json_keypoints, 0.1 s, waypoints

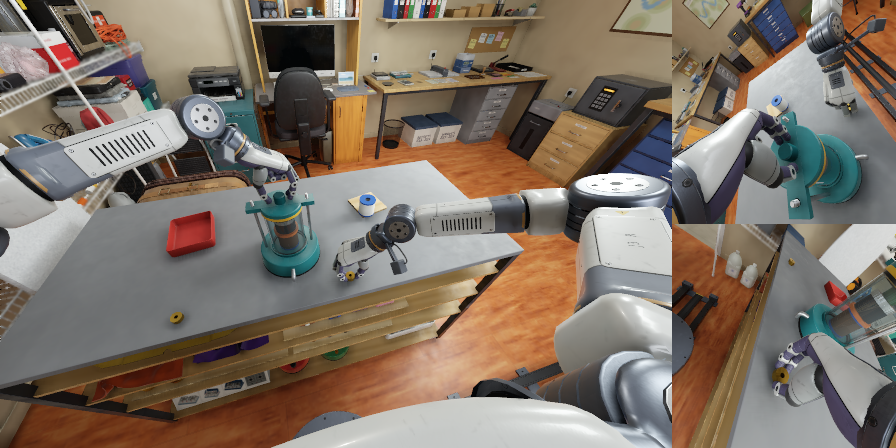R 449 -150 17, 0 0 -100, 26 97 0, 18, tips 15 30 124, 24 62 125, 5 63 126, -10 43 56, -22 42 51. L 585 0 228, 0 1 -100, -22 97 1, 37, tips 15 -21 124, 23 -72 125, 6 -72 125, -10 -40 66, -21 -39 60. Base. Camera 128 -21 569, 68 -18 -71, -26 -97 0
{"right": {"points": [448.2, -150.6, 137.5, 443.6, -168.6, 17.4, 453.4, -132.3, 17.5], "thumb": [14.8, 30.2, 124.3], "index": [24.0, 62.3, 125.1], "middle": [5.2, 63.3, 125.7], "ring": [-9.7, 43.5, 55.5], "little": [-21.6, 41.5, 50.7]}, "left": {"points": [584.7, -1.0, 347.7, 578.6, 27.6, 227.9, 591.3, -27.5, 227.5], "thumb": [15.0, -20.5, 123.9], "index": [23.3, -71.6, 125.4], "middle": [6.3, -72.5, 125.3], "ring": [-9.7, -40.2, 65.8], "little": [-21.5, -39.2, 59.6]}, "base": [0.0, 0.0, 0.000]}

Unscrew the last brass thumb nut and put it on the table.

{"right": {"points": [449.2, -151.0, 139.0, 443.6, -169.3, 19.0, 453.4, -131.8, 19.1], "thumb": [14.8, 28.1, 124.3], "index": [24.1, 64.3, 125.0], "middle": [5.2, 65.4, 125.7], "ring": [-9.9, 43.7, 55.3], "little": [-20.9, 40.7, 51.4]}, "left": {"points": [584.7, 0.9, 346.7, 579.1, 25.1, 226.7, 590.3, -23.4, 226.7], "thumb": [15.0, -24.0, 123.9], "index": [23.3, -66.7, 125.4], "middle": [6.3, -67.6, 125.3], "ring": [-9.7, -40.3, 65.6], "little": [-21.0, -39.3, 58.7]}}
